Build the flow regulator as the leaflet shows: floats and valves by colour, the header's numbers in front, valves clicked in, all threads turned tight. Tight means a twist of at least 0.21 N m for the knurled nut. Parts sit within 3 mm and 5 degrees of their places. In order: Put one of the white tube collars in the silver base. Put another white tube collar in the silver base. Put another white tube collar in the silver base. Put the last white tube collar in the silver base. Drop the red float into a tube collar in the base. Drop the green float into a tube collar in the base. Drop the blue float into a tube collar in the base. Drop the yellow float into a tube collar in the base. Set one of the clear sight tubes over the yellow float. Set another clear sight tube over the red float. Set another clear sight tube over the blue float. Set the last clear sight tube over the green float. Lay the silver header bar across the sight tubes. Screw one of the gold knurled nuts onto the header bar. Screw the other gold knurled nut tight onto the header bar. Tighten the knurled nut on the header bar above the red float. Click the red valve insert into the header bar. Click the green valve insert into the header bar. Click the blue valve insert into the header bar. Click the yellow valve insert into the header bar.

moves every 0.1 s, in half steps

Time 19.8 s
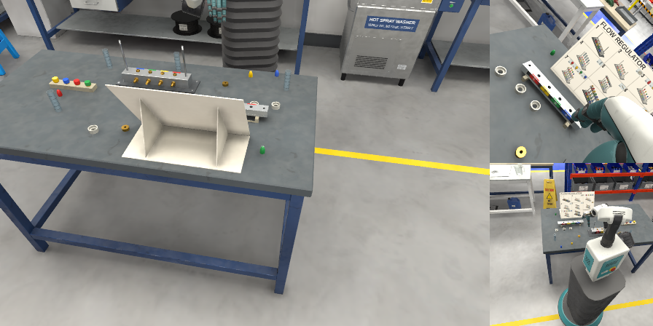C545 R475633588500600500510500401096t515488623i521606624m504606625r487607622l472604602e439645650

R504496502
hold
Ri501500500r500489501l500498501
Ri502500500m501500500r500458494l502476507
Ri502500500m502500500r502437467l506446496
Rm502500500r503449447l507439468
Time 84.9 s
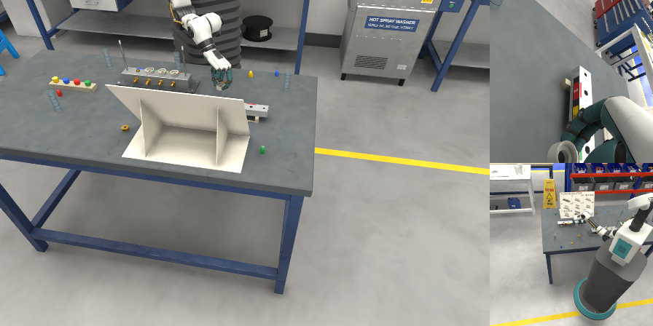C545 R475683539490598482586499449027t515525624i524567625m506566625r490541556l478542551e430655631

R408450518503540499500
R405454516503540499500
R402456513500538500500
R398460508500536500500
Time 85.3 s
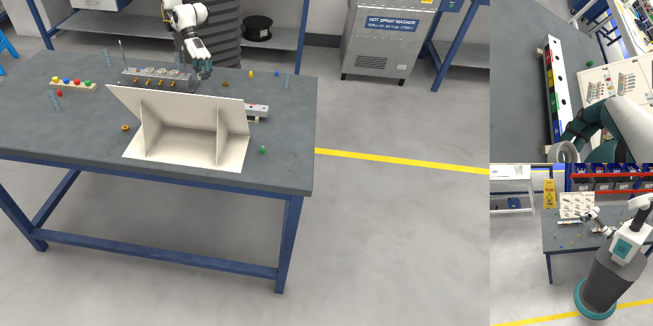C545 R453673543487598486567498426027t515525624i524567625m506566625r490543556l478542551e417658633

R402466504500534500500
R420476500502526501500
R441482500502516501500
R470490500500508500500
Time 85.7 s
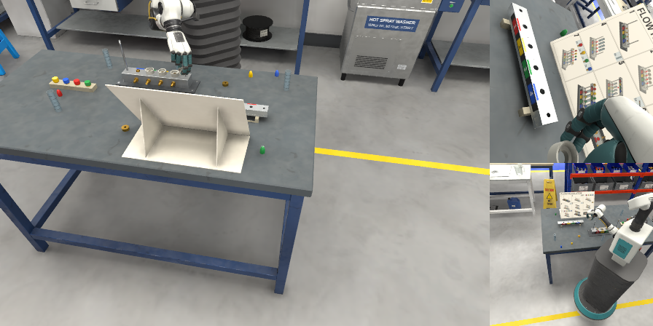C545 R437669543485598489553499415027t515525624i524567625m506566625r490543556l478542551e401657632

hold
R502498501
hold
hold
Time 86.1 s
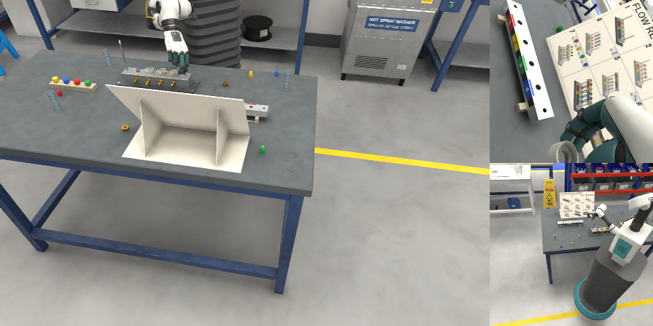C545 R435668543485598489551498414027t515525624i524567625m506566625r490543556l478542551e400657632

B496499500
B485497500
B471493501
B459490501
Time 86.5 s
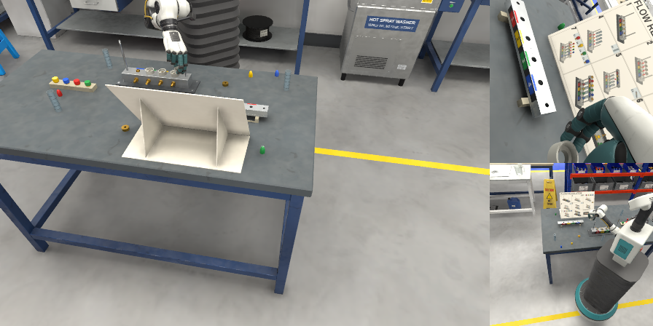C545 R432669546485598490551499414027t515525624i524567625m506566625r490543556l478542551e394657637

B452489501
B451489501
B456490501
B467493501
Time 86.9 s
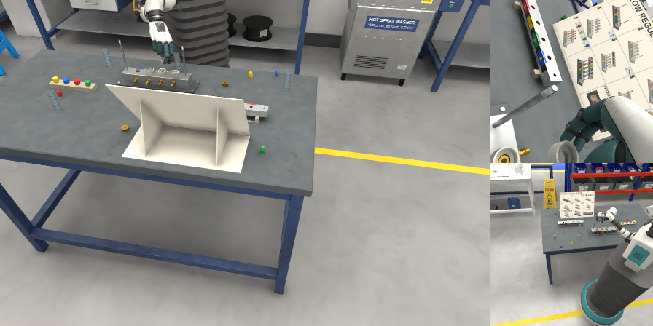C545 R416668563485598489552498414027t515525624i524567625m506566625r490543556l478542551e381657651

Rt502517496 B483496501
hold
hold
hold
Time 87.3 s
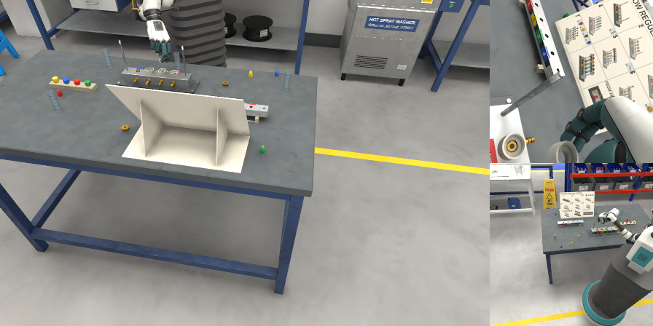C545 R415668566485598489552498414027t515525624i524567625m506566625r490543556l478542551e380657654

hold
hold
hold
hold
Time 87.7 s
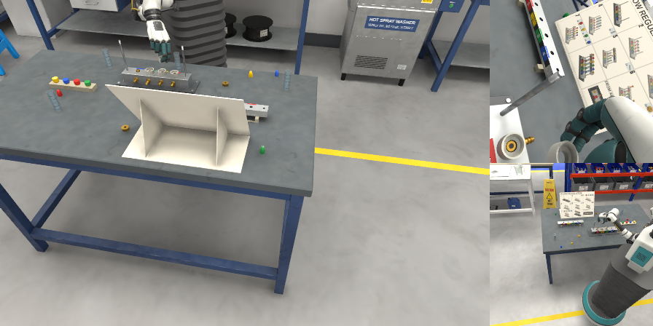C545 R414668566485598489552498414027t515525624i524567625m506566625r490543556l478542551e378657654

hold
hold
hold
R498498504
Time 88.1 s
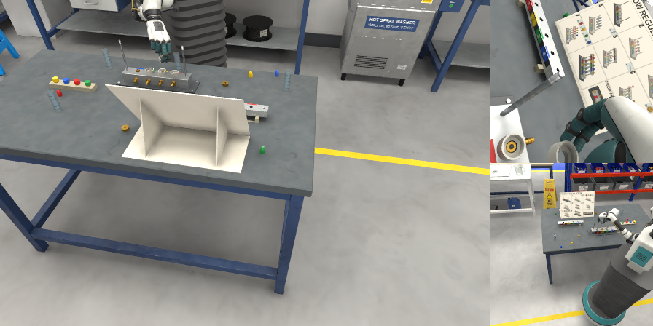C545 R415668565485598489552498414027t515525624i524567625m506566625r490543556l478542551e378657654

R482498508500506500500
R462502516500512500500
R437502523500522500500
R418502528499530497500
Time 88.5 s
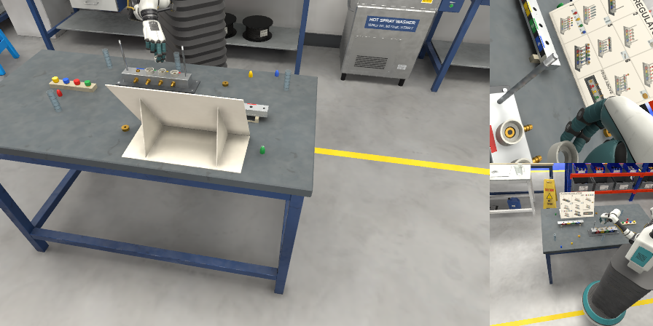C545 R408669568484598491545499411027t515525624i524567625m506566625r490543556l478542551e370656657

R412512532499536497500
R414528533501536498500
R420546529500536500500
R428556524500532500500
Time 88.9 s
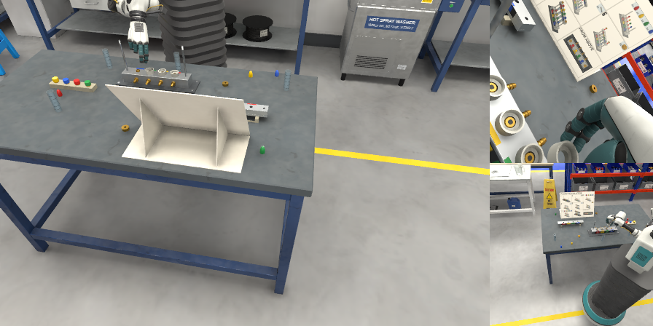C545 R390674574484599494522498402027t515525624i524567625m506566625r490543556l478542551e349650663

R447552519500524500500
R466538511500516500500
R485520506
R496508503
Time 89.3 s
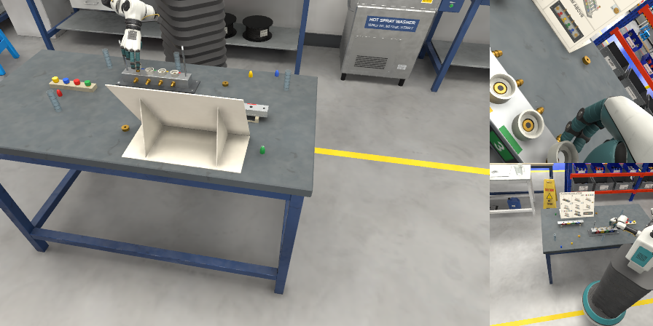C545 R382683576484599496510498400027t515525624i524567625m506566625r490543556l478542551e343647668

hold
Rt503517495i498490497m501494498
hold
hold
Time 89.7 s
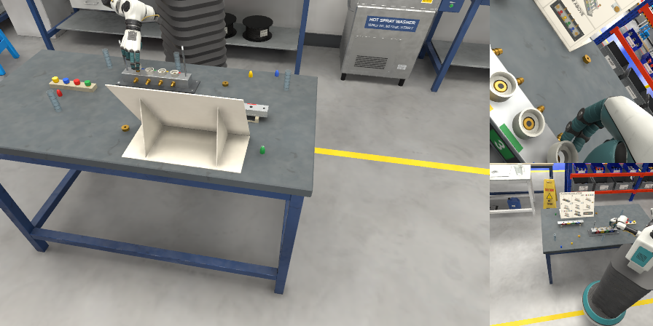C545 R382683576484599496510498400027t516525624i524568625m507566625r490543556l478542551e343648669

hold
R504498500
hold
hold
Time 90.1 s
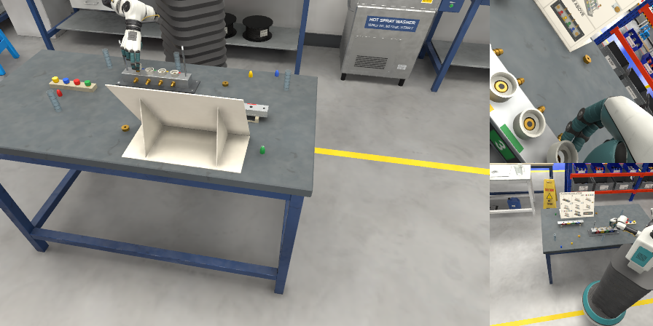C545 R382683576484599496510498400027t516525624i523568625m507566625r490543556l478542551e343648669

R503496499
Rt500517496i499490498
hold
R502500501
R500504500499500502500
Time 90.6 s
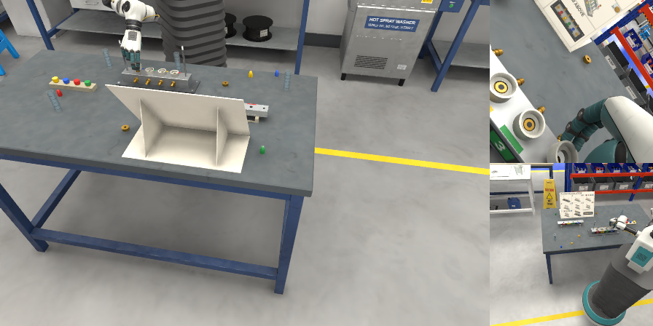C545 R382683576484599496510498400027t515525624i524568626m507566625r490543556l478542551e343648669

R499508502500502504500
R500512500
R502514501499500502500
R502512501
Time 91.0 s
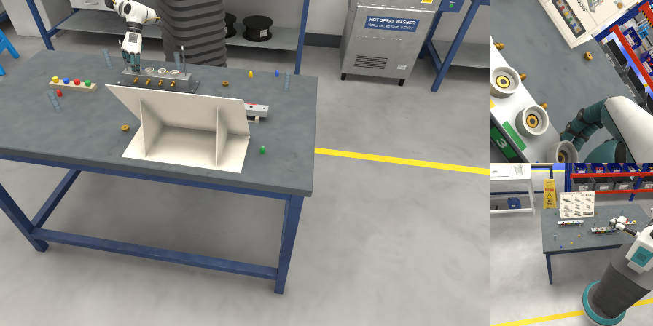C545 R382686576482598496509498400027t515525624i524567626m507566625r490543556l478542551e346650670

R502506501
hold
hold
Rt502513497i499493498m499495499
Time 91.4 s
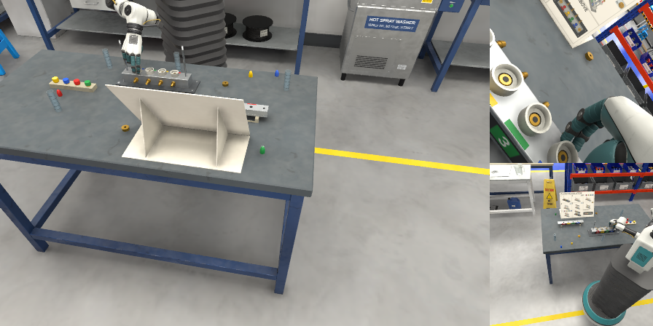C545 R382687576482598496509497400027t515525624i524567626m507566625r490543556l478542551e346650670

Rt501504499i500497499m500498499
Rt500499500i500501500m500501500
Rt500497500i500503500m501503500
Rt500496500i500505500m500505500
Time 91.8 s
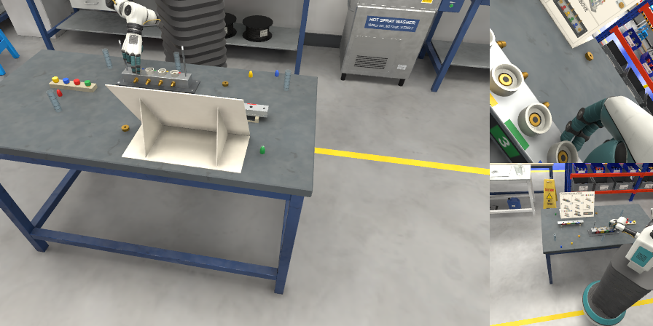C545 R382687576482598496509497400031t515522624i524569626m507568625r490543556l478542551e346650670

hold
Rt500499500i500503500m500504500r500499502l500499501
hold
R502496501
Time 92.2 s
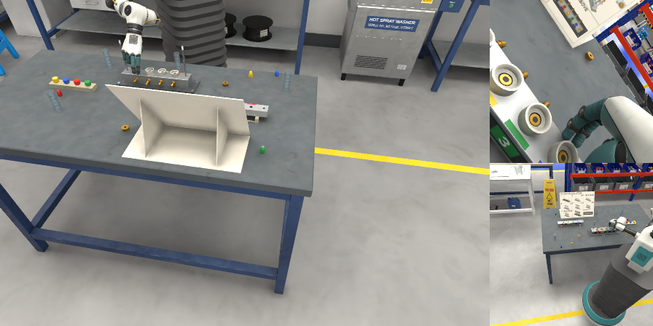C545 R382687576482598496509497400038t515520624i524573626m507573625r490542557l478541552e346650670

R502480501r500500502l500500501
R503460499500502500500m499500500r500499504l501498503
R503450486500506500500r500499504l501499505
R503454470501514498500r500500504
